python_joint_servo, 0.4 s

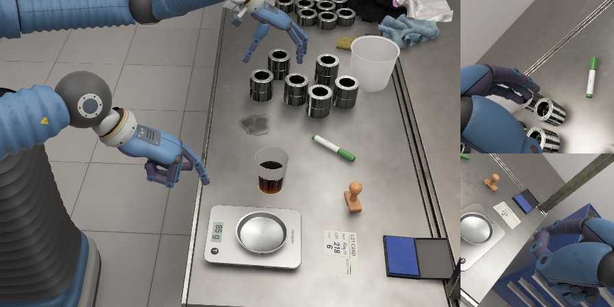R joints 0 120 22 111 101 -58 35, 658 -472 319, 0 0 -100, 100 0 0, 0, tips 35 90 107, 29 119 142, 5 30 68, -9 28 61. L joints 91 19 -53 83 45 -98 47, 900 42 237, 0 -1 -100, -100 0 0, 116, tips 15 27 139, 23 -111 142, 6 -111 142, -10 -112 137. Torso joints 226. Camera 771 -1154 1052, 1 72 -69, 100 -2 -1
right.servo_j([0.003, 2.095, 0.390, 1.938, 1.768, -1.008, 0.616])
right.gripper.move(0.000)
right.move_thumb(0.035, 0.090, 0.107)
right.move_index(0.029, 0.119, 0.142)
right.move_middle(0.005, 0.030, 0.068)
right.move_ring(-0.009, 0.028, 0.061)
left.servo_j([1.581, 0.330, -0.926, 1.448, 0.789, -1.707, 0.813])
left.gripper.move(0.116)
left.move_thumb(0.015, 0.027, 0.139)
left.move_index(0.023, -0.111, 0.142)
left.move_middle(0.006, -0.111, 0.142)
left.move_ring(-0.010, -0.112, 0.137)
torso.move(0.226)

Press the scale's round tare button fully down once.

right.servo_j([-0.049, 2.089, 0.376, 1.985, 1.712, -0.939, 0.652])
right.move_thumb(0.035, 0.089, 0.107)
left.servo_j([1.463, 0.338, -0.839, 1.544, 0.797, -1.586, 0.933])
